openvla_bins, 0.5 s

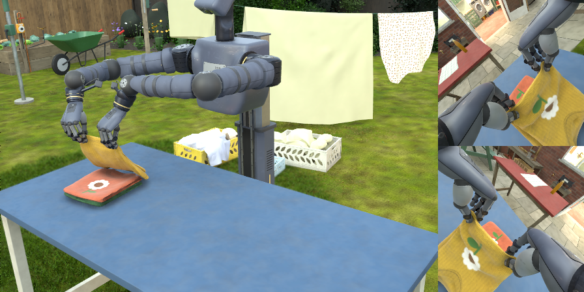R -497 -28 1797, 24 87 43, -20 47 -86, 2, tips 13 37 124, 22 53 126, 10 56 127, -13 48 122, -27 49 109. L -380 -9 1733, 8 85 51, 81 -36 47, 1, tips 18 -38 124, 21 -55 127, 2 -52 126, -12 -47 122, -28 -49 109. Base. Camera 785, -4 -93 -35

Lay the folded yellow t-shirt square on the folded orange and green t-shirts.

114 152 111 130 128 127 0 128 128 128 128 128 128 128 128 128 128 128 128 128 128 128 114 152 111 130 128 127 0 128 128 128 128 128 128 128 128 128 128 128 128 128 128 128 128 128 128
